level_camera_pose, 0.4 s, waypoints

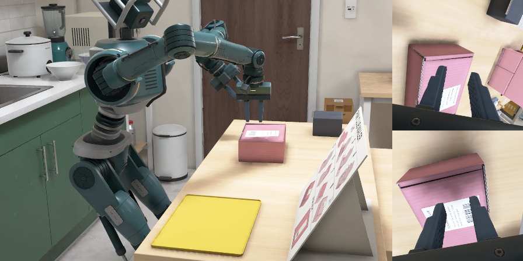R 184 460 1776, 4 99 14, -98 1 19, 32. L 164 431 2006, 66 74 -12, 73 -67 -13, 30. Base. Camera 609, -1 27 96, 100 2 0
R546615694504599514402501519032 L541608751566574488573433487030 B500500500

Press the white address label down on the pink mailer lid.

R534607677510599513402507519032
